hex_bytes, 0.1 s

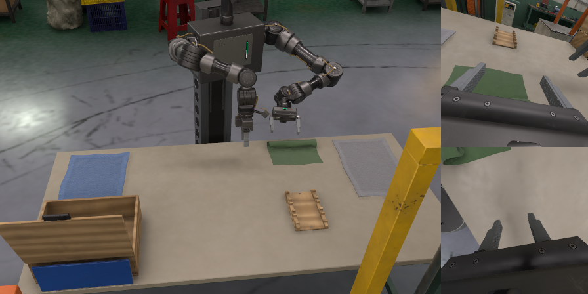R 125 1142 1457, 2 98 -17, 11 -17 -98, 51. L 313 1151 1548, -4 29 -96, -100 -4 3, 109. Base. Camera 1259, 1 63 78, 100 -1 0

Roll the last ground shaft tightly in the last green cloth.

8008008008008008008877BD76E7DD8837EB803031800800800
